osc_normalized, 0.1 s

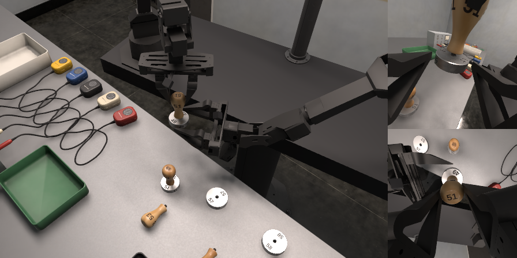R 376 -116 249, 3 1 -100, 51 -86 1, 33. L 374 -109 174, 35 -94 0, -94 -35 0, 66. Camera 796 194 756, -54 -35 -76, -53 85 -1

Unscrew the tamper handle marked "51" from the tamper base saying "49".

[0.000, 0.000, 0.000, 0.004, -0.001, -0.001, 0.30, -0.026, 0.084, 0.022, -0.006, -0.007, 0.001, -0.99]
